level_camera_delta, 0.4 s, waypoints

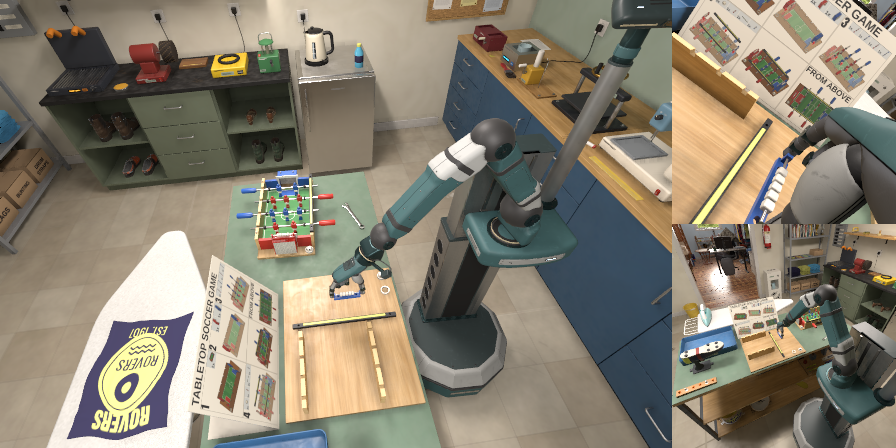R -7 925 557, 2 99 -12, -99 1 -11, 55, tips 15 -1 125, 15 94 126, 7 45 63. Base. Camera 1053, -3 74 68, 100 4 0

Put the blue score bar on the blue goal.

R500500500500500500485t500509501i500491501m500500500 B482500500
